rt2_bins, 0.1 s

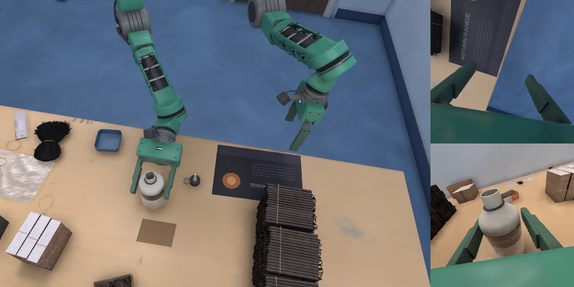R 610 40 73, 98 6 -17, 6 -100 0, 73. L 341 375 101, 12 -9 -99, -98 -15 -11, 104. Base. Camera 916 210 795, -57 -5 -82, -20 98 8

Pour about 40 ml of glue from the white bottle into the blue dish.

0 129 128 128 128 128 128 164 128 128 128 128 128 128 0 128 128 128
